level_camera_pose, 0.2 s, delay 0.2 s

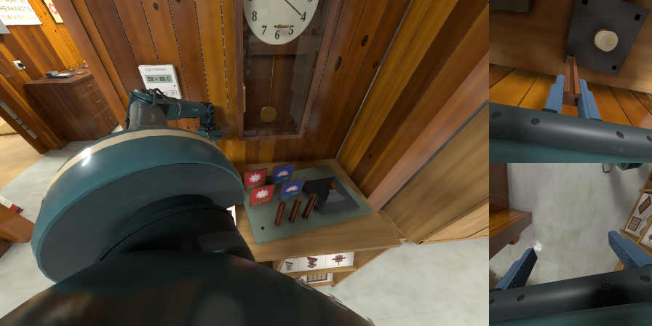R 451 280 -445, 0 100 0, -52 0 86, 110. L -163 494 664, 1 100 -1, -100 1 -7, 20. Base. Head 59 41. Camera 1416, 0 66 75, 100 0 0
R613570139500600500448500586110 L459624416501600499400501493020 B500500500 E500500

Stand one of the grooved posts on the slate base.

L459626415499600500400499493000 E499500
